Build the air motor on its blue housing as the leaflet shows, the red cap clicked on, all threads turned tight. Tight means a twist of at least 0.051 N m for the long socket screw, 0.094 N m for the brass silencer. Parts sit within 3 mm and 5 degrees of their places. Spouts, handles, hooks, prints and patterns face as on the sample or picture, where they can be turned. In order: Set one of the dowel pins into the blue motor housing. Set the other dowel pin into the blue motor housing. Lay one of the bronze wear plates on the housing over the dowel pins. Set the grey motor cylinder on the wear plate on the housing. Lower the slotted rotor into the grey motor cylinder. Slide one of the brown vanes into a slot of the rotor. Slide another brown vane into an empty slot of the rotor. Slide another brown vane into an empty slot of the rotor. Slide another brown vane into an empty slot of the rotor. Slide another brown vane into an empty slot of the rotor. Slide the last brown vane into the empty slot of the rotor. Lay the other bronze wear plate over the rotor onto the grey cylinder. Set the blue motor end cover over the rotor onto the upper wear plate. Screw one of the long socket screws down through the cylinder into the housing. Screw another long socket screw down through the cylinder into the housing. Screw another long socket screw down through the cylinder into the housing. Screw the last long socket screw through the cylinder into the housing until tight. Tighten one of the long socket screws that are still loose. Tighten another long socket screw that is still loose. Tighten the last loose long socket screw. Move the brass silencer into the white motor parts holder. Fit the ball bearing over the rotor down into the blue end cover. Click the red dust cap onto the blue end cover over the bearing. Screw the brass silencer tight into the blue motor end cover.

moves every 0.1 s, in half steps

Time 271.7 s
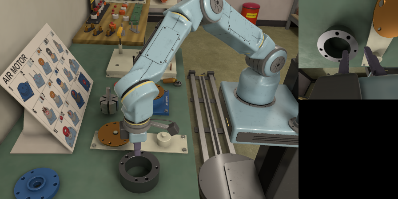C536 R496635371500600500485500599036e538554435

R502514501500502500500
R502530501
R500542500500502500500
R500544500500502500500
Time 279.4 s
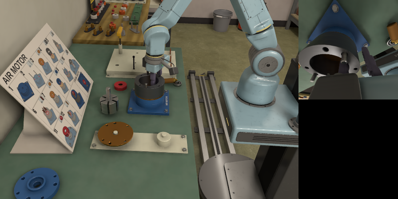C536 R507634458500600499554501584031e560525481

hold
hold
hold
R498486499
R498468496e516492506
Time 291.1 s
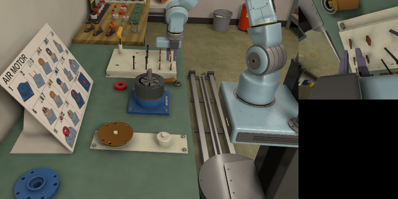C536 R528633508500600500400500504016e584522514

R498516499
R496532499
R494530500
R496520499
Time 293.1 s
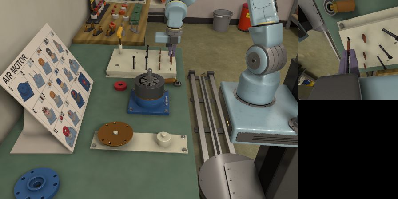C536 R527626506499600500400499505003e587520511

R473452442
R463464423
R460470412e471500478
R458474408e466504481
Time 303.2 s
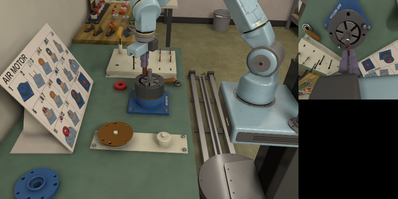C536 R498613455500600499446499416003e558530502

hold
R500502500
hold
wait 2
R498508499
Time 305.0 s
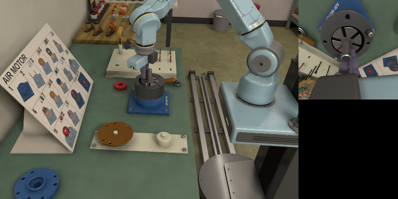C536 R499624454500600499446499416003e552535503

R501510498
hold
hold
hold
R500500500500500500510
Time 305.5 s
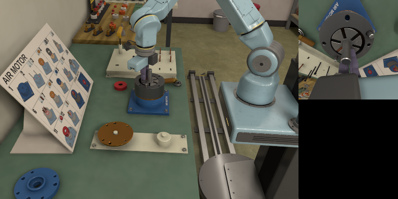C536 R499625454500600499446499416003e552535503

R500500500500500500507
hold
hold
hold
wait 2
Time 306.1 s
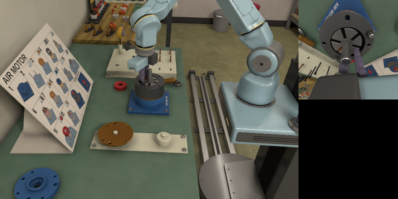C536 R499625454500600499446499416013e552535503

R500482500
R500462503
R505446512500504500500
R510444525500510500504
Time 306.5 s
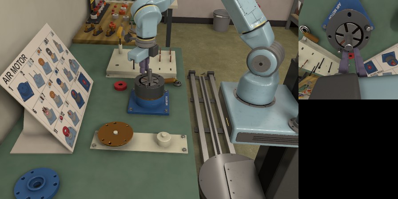C536 R499616456500600499444499417013e556532503

R524474552500522500500
R534508580500534500500
R538524594500538500500e550486538
R539528595500540500500
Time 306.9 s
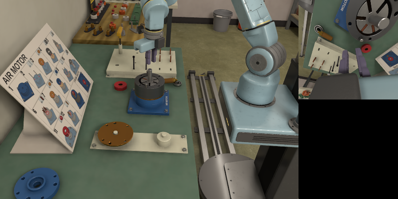C536 R506617473499600499425499433017e568527508

R541528596500540500500
R539526595501538498500
R541528596501540498500
R538528596500540500500
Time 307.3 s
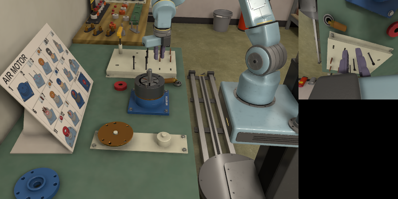C536 R515624495500600499409499459017e578525514

R539526595500538500500
R539528595500538500500
R539528595500540500500
R539526592500538500500
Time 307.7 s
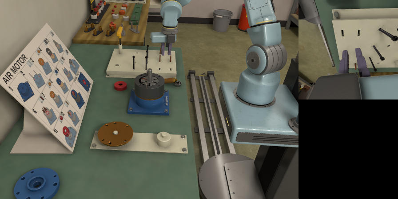C536 R524630516499600499401499488017e585525520

R534520574501530498500
R524516555501522498500
R512510535500514500500
R509506521500508500500
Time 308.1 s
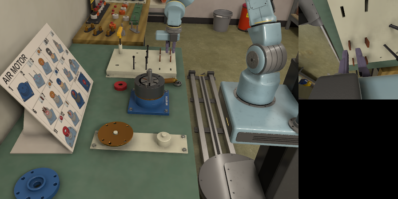C536 R528633527499600499400500503017e588526524

R503502508
Re503502505
hold
hold
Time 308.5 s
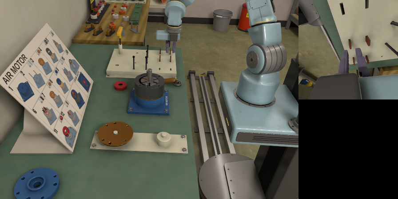C536 R529633528500600499400500504017e589526525

hold
R500518500
R500532500
R496530499
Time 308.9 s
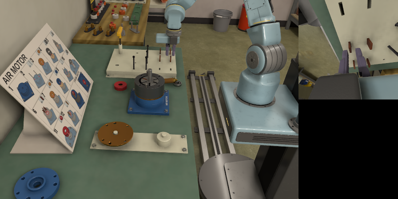C536 R528637528500600499400500504017e587528526

R496520499502502501500
hold
R497502500500500500500
hold
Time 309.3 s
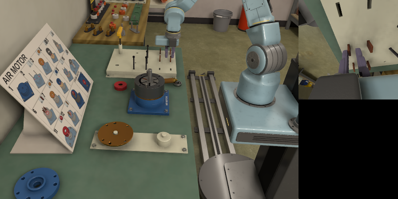C536 R528639527499600500400499505017e585529527

R500500500500500500483
hold
hold
hold
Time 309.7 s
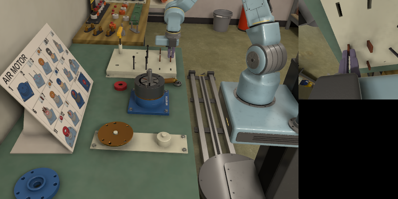C536 R528639527499600500400499505004e585529527

hold
hold
hold
hold
R500480500
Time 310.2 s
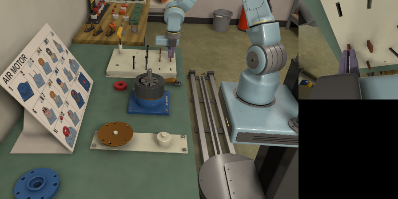C536 R528639527499600500400499505003e585529527

R498462496500504500500
R493458475500526500500
R484464452500552500500
R478462431500576500500
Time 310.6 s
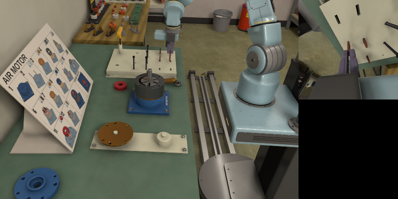C536 R526631522499600500403499525003e586524519

R476460418500590500500
R472460413500592500500
R471458414498594499500
R473458415498594499500e494484442
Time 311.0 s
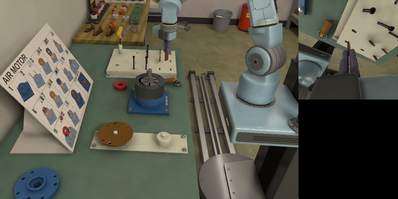C536 R520622503500600500442500581003e583518503

R474460417500592500500e495488448
R474462417500590500500
R473462421500588500500
R475464422500586500500
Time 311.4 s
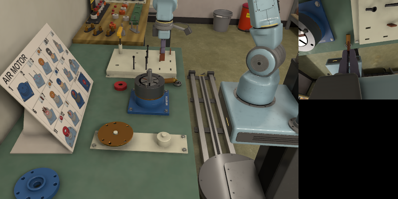C536 R515613485500600500507500600003e582516491

R475462422500588500500
R476464424500586500500
R475464422497586500500
R475462422497588500500
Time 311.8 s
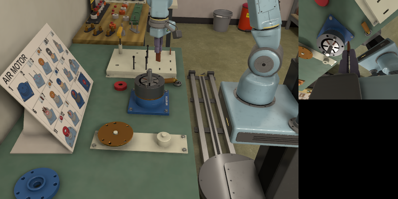C536 R509605467500600499568501574003e580515483

R475462422500586500500
R475466422500584500500
R478480431500578500500
R480500440500568500500
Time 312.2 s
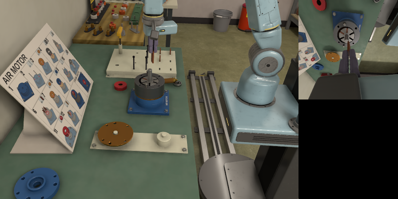C536 R504598451500600500598500519003e576517476

R487534460499544502500e467514492
R494562479499524502500
R498566493500512500500
R500554497
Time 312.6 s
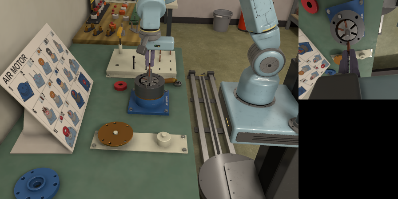C536 R502608445500600500600500496003e569520475

R499536502
R499520502
R501508498
hold
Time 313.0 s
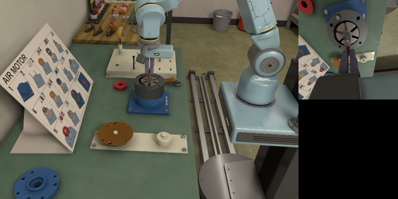C536 R502614445500600500600500496003e566521474

hold
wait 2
R502506501
R502512501
R502514501
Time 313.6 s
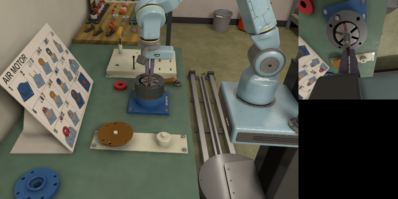C536 R502615445500600500600500496003e566521475

R500510500
R500506500
hold
hold
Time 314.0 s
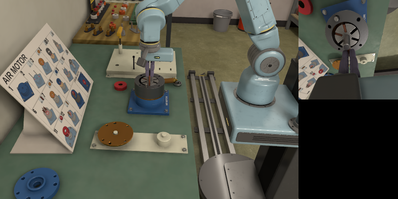C536 R502617445500600500600500496003e565522474

hold
R499510502
R499522502
R499530502
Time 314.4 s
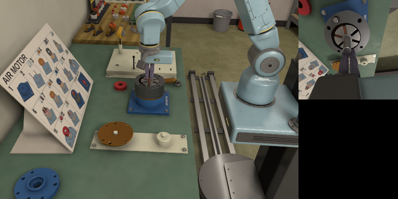C536 R502620445500600500600500496003e564522474

R502530501
R500526503
R499520502
R500510500
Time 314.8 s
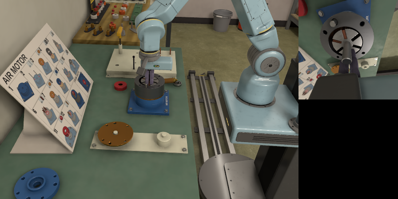C536 R502625445500600500600500496003e560524474

hold
R500500500
hold
R500500500500500500510
R500500500500500500507
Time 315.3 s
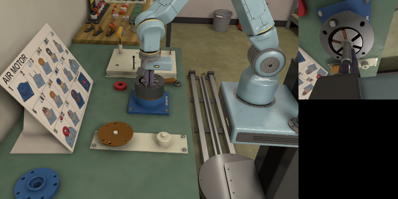C536 R502625445500600500600500496007e560524474

hold
hold
hold
hold
hold
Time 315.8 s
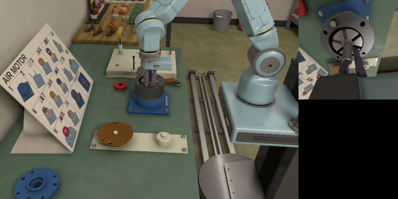C536 R502625445500600500600500496012e560524474

R500482500
R500462500
R500438503
R499426510500500500504
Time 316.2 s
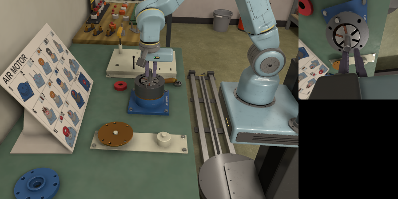C536 R502615446500600500600500496013e565522474

R504446535
R509480560
R512508584
R514524597e513496537
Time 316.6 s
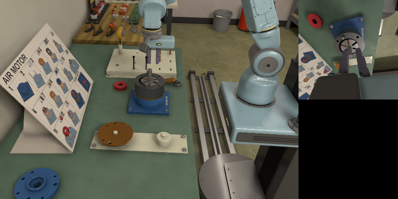C536 R504612460500600500600500496017e571518478

R513532601e507500541
R513534601e504502538
R514532600
R513530598
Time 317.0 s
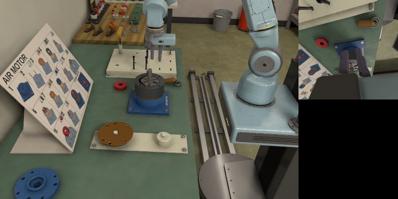C536 R507619483500600499600500496017e572519487

R513532601
R515532602
R514530600
R514530600
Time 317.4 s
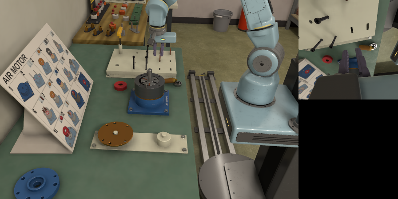C536 R510626505500600499600500496017e571521496

R513530598e495516554
R514530594
R511524576
R508518558
